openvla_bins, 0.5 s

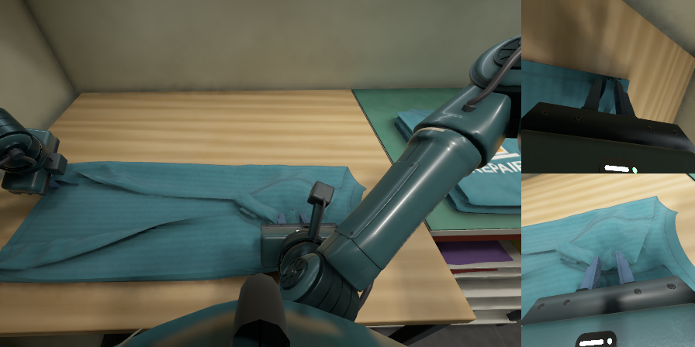R 57 84 455, 1 -17 99, 100 -1 -1, 27. L -438 9 541, -33 30 89, -2 -95 31, 24. Base. Head 0 46. Camera 1222, 0 -70 -72

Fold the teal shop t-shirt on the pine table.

130 113 118 98 128 128 76 131 119 111 104 143 140 75 128 128 128 128 128
